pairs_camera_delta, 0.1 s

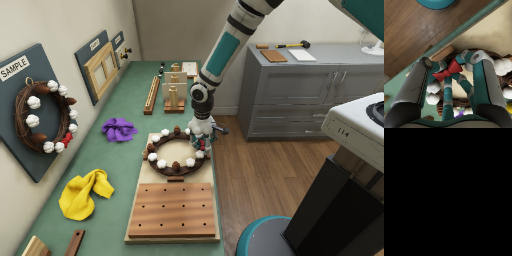R 39 71 833, 1 78 62, -100 3 -1, 12, tips 0 -18 145, 35 -11 146, 6 10 145, -6 10 146, -33 -10 145. Base. Camera 649, -1 -78 -62

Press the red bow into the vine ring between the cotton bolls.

position x=+0 y=-1 z=+0 rotation rx=+0.0 ry=-0.1 rz=+0.1 grip=-12 thumb thumb_x=+0 thumb_y=+17 thumb_z=-10 index index_x=-24 index_y=+7 index_z=-10 middle middle_x=-13 middle_y=-18 middle_z=-15 ring ring_x=+14 ring_y=-20 ring_z=-17 little little_x=+22 little_y=+7 little_z=-10
